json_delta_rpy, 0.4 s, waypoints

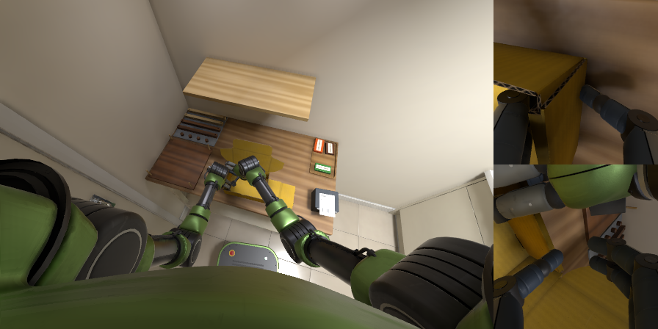R 524 166 121, 35 71 -61, 16 60 79, 26, tips 0 -22 146, 12 21 147, -12 22 147. L 460 178 23, 4 -34 -94, 14 93 -33, 3, tips 0 11 143, 12 -9 145, -12 -9 145. Base. Head 8 61. Camera 98 10 981, 48 7 -88, 14 -99 0

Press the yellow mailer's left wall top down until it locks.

{"right": {"position": {"x": -1.7, "y": 2.6, "z": -19.5}, "thumb": {"thumb_x": 0.0, "thumb_y": -0.2, "thumb_z": 0.1}, "index": {"index_x": 0.0, "index_y": -0.1, "index_z": 0.0}, "middle": {"middle_x": 0.0, "middle_y": 0.7, "middle_z": -0.2}}, "left": {"position": {"x": 0.1, "y": 0.2, "z": 0.0}, "rotation": {"roll": -0.1, "pitch": 0.0, "yaw": 0.0}, "grip": 0.00, "thumb": {"thumb_x": 0.0, "thumb_y": -23.1, "thumb_z": -13.0}, "index": {"index_x": 0.0, "index_y": 20.0, "index_z": -10.9}, "middle": {"middle_x": 0.0, "middle_y": 20.8, "middle_z": -10.8}}}
